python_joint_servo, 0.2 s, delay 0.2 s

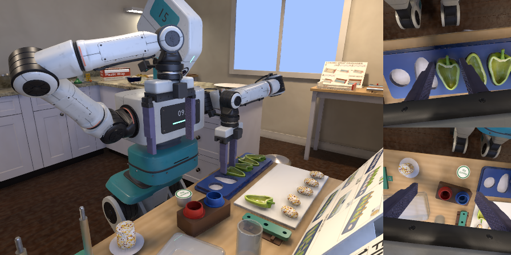R joints 151 48 -110 114 -43 100 -118, 310 -208 231, 0 0 -100, 0 100 0, 128. L joints 109 34 -93 132 -73 85 -78, 286 100 38, 0 0 -100, -8 100 0, 54. Torso joints 207. Base. Camera 777 -646 466, -64 71 -29, 74 67 -1
right.servo_j([2.644, 0.844, -1.923, 1.981, -0.756, 1.751, -2.055])
right.gripper.move(0.128)
left.servo_j([1.897, 0.595, -1.626, 2.307, -1.283, 1.490, -1.363])
left.gripper.move(0.054)
torso.move(0.207)
base.move(0.000, 0.000, 0.000)

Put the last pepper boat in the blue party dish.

right.servo_j([2.643, 0.844, -1.924, 1.981, -0.757, 1.751, -2.056])
left.servo_j([1.930, 0.572, -1.579, 2.224, -1.216, 1.540, -1.412])
left.gripper.move(0.058)
